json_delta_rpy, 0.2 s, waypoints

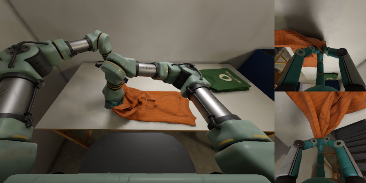R 379 129 980, 3 24 -97, -86 -49 -14, 0, tips 0 -8 143, 5 1 141, -6 5 143. L 598 130 979, 0 -21 -98, 86 49 -11, 0, tips 0 10 144, 6 -5 142, -5 -3 142. Base. Head 0 48. Camera 106 2 1389, 67 0 -75, 0 -100 0

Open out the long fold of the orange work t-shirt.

{"right": {"position": {"x": 1.1, "y": 10.9, "z": -20.4}, "rotation": {"roll": -0.5, "pitch": 0.5, "yaw": 0.0}, "grip": 0.08, "thumb": {"thumb_x": 0.0, "thumb_y": 14.6, "thumb_z": -9.1}, "index": {"index_x": -18.3, "index_y": -9.0, "index_z": -13.6}, "middle": {"middle_x": 20.9, "middle_y": -13.8, "middle_z": -17.1}}, "left": {"position": {"x": 1.6, "y": 11.6, "z": -20.4}, "rotation": {"roll": -2.1, "pitch": -0.4, "yaw": 0.0}, "grip": 0.06, "thumb": {"thumb_x": 0.0, "thumb_y": -16.3, "thumb_z": -9.8}, "index": {"index_x": -18.5, "index_y": 11.8, "index_z": -14.5}, "middle": {"middle_x": 19.1, "middle_y": 10.9, "middle_z": -15.0}}, "base": {"forward": 0.0, "left": 0.1, "turn_left": 0.0}, "head": {"pan": -0.1, "tilt": 0.0}}
